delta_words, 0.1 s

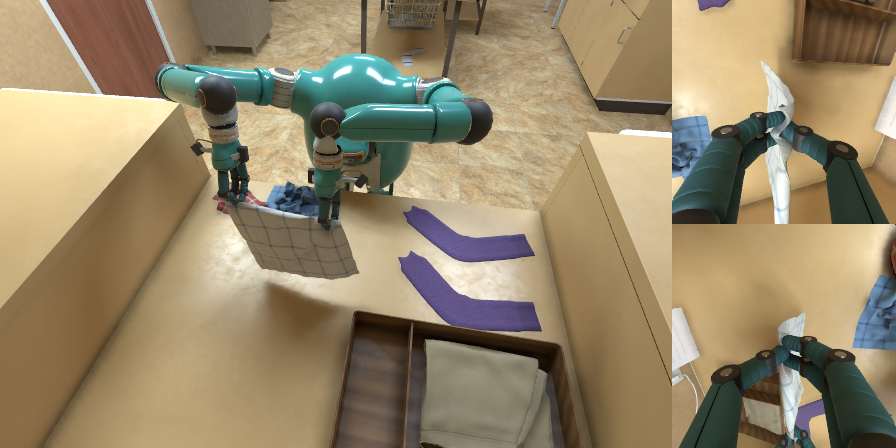R -261 573 562, -6 96 -28, 20 28 94, 0, tips 0 -3 141, 12 6 145, -12 5 145. L -48 610 511, -6 95 -29, -21 -30 -93, 0, tips 0 5 142, 12 -6 144, -12 -6 144. Base. Camera 878, -4 77 64, 100 5 0

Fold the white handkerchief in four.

R up 2 away 24 tipaway 2 tipright 1t500513493i500487494m500486493 L right 2 down 8 away 23 tipaway 2 tipright 1t500486492i500511495m500513494 B500500500
